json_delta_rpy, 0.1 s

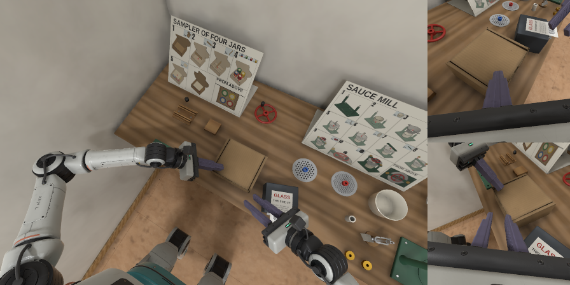R 449 -87 939, 19 73 -65, 85 -46 -26, 28. L 506 73 874, 35 -65 -67, -77 -61 19, 0. Base. Camera 382 -29 1624, 25 22 -94, 50 -86 -6

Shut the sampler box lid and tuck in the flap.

{"right": {"position": {"x": -3.3, "y": -6.9, "z": 5.9}, "rotation": {"roll": 3.3, "pitch": 1.8, "yaw": -1.6}}, "left": {"position": {"x": 7.7, "y": 0.8, "z": 8.4}, "rotation": {"roll": 0.5, "pitch": -0.9, "yaw": -1.5}}}
